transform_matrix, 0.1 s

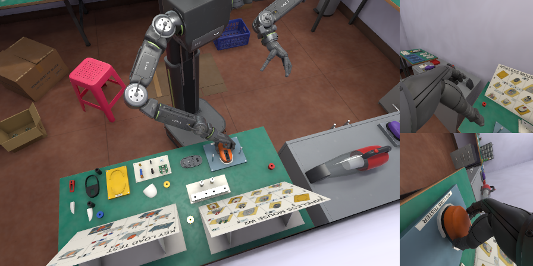R 541 -223 39, 49 -14 -86, 40 91 8, 51, tips 13 6 104, 20 70 105, 5 69 105, -8 36 47, -18 35 43. L 502 35 370, 42 -62 -66, -85 -53 -5, 81, tips 13 10 103, 18 -89 104, 3 -89 105, -11 -90 102, -24 -88 86. Base. Camera 834 -619 1028, -39 32 -87, 62 78 0
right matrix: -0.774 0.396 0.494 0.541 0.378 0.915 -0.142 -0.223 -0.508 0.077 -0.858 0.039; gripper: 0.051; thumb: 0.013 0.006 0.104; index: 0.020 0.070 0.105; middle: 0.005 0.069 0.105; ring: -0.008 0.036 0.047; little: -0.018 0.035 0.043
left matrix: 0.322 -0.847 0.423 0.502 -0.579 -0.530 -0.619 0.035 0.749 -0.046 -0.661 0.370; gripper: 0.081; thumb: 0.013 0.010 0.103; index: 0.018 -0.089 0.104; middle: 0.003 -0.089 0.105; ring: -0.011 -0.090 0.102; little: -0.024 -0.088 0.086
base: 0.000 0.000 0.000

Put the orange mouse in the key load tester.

right matrix: -0.774 0.396 0.494 0.541 0.378 0.915 -0.142 -0.223 -0.508 0.077 -0.858 0.040; gripper: 0.053; thumb: 0.013 0.005 0.104; index: 0.020 0.071 0.105; middle: 0.005 0.070 0.105; ring: -0.008 0.035 0.047; little: -0.018 0.035 0.042
left matrix: 0.322 -0.847 0.424 0.502 -0.579 -0.530 -0.620 0.035 0.749 -0.046 -0.661 0.371
